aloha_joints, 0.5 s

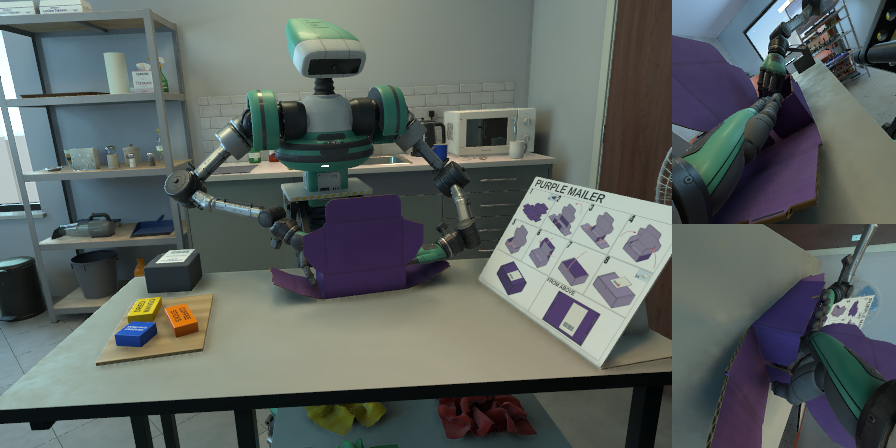R joints 3 55 -37 123 38 -30 -61, 410 -124 32, 73 -2 -68, -5 100 -8, 26, tips 15 26 125, 21 68 126, 4 67 125, -12 68 121, -28 70 109. L joints 24 40 -40 82 113 -66 -89, 396 99 -7, -9 -48 -87, -2 88 -48, 28, tips 52 -106 72, 27 -144 97, 4 -154 102, -18 -145 97, -40 -123 83. Torso joints 284. Base. Camera 1439 -339 456, -94 24 -25, 26 97 -5
[0.419, 0.696, -0.695, 1.433, 1.973, -1.153, -1.548, 0.29, 0.052, -0.106, 0.072, 0.027, -0.144, 0.097, 0.004, -0.154, 0.102, -0.018, -0.145, 0.097, -0.040, -0.123, 0.083, 0.060, 0.960, -0.642, 2.154, 0.657, -0.521, -1.069, 0.27, 0.015, 0.026, 0.125, 0.021, 0.068, 0.126, 0.004, 0.067, 0.125, -0.012, 0.068, 0.121, -0.028, 0.070, 0.109, 0.284, 0.000, 0.000, 0.000]

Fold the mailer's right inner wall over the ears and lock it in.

[0.423, 0.681, -0.714, 1.404, 1.949, -1.148, -1.549, 0.33, 0.049, -0.103, 0.080, 0.026, -0.143, 0.097, 0.004, -0.153, 0.102, -0.018, -0.144, 0.097, -0.040, -0.120, 0.088, 0.118, 1.083, -0.593, 2.259, 0.917, -0.653, -1.000, 0.27, 0.015, 0.026, 0.125, 0.021, 0.068, 0.126, 0.004, 0.067, 0.126, -0.012, 0.068, 0.121, -0.028, 0.070, 0.109, 0.283, 0.000, 0.000, 0.000]
